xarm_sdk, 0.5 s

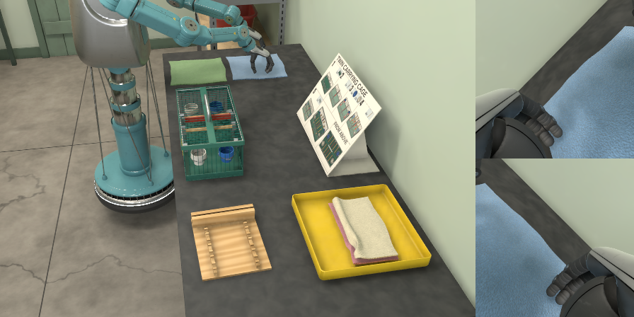R 652 -93 835, 1 0 -100, 100 3 1, 42, tips 15 18 124, 21 75 126, 4 75 126. L 656 104 834, 2 0 -100, -100 4 -2, 42, tips 15 -18 125, 21 -76 125, 4 -75 125. Base. Camera 219 -2092 1855, 13 79 -60, 99 -16 -1
right.set_servo_cartesian([651.8, -93.2, 834.6, 179.4, -0.2, 91.7])
right.set_gripper_position(369)
right.move_thumb(14.8, 18.3, 124.2)
right.move_index(20.9, 74.7, 125.9)
right.move_middle(4.1, 75.3, 125.8)
left.set_servo_cartesian([656.1, 103.6, 833.7, -179.0, 0.1, -92.4])
left.set_gripper_position(370)
left.move_thumb(14.7, -18.4, 124.6)
left.move_index(20.8, -75.5, 125.3)
left.move_middle(4.1, -75.0, 125.5)
base.move(0.0, 0.0, 0.0)

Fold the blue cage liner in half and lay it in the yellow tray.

right.set_servo_cartesian([652.0, -92.7, 817.2, 179.7, -0.1, 91.7])
right.set_gripper_position(366)
right.move_thumb(14.9, 18.8, 124.7)
right.move_index(20.9, 75.0, 125.9)
right.move_middle(4.2, 75.5, 125.8)
left.set_servo_cartesian([655.9, 103.8, 815.6, -179.4, -0.1, -92.4])
left.set_gripper_position(373)
left.move_thumb(14.9, -18.1, 124.7)
left.move_index(20.8, -75.5, 125.6)
left.move_middle(4.3, -74.4, 125.2)
